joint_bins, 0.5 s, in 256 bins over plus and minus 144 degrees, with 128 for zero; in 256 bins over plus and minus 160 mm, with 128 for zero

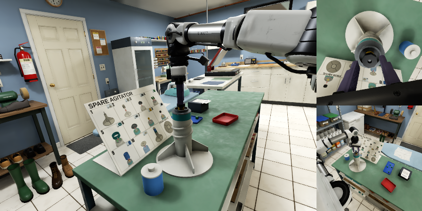R joints -100 106 77 103 72 99 131, 573 339 252, 1 0 -100, -68 73 0, 41. Torso joints 681. Base. Camera 155 719 403, 80 -53 -29, -57 -81 -9

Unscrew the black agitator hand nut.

128 127 129 129 129 127 128 95 128 128 128 128
